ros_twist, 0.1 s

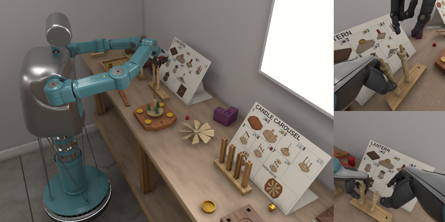R 631 86 227, -10 36 -93, 96 27 0, 22, tips 15 21 124, 15 73 126, 6 44 74. L 611 173 116, -4 -38 -93, -100 8 0, 4, tips 15 -33 124, 16 -60 125, 6 -44 68. Base. Camera 298 -1543 1084, 18 79 -59, 97 -22 0

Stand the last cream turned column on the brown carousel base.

right_twist: {linear: {x: 0.000, y: 0.000, z: -0.090}, angular: {x: 0.00, y: 0.00, z: 0.00}}
right_gripper: {position: 0.022}
right_thumb: {thumb_x: 0.000, thumb_y: 0.000, thumb_z: 0.000}
right_index: {index_x: 0.000, index_y: 0.000, index_z: 0.000}
right_middle: {middle_x: 0.000, middle_y: 0.000, middle_z: 0.000}
left_twist: {linear: {x: 0.000, y: 0.000, z: 0.090}, angular: {x: 0.00, y: 0.00, z: 0.00}}
left_gripper: {position: 0.000}
left_thumb: {thumb_x: 0.000, thumb_y: 0.000, thumb_z: 0.000}
left_index: {index_x: 0.000, index_y: 0.000, index_z: 0.000}
left_middle: {middle_x: 0.000, middle_y: 0.000, middle_z: 0.000}
cmd_vel: {linear: {x: 0.000, y: 0.000}, angular: {z: 0.00}}
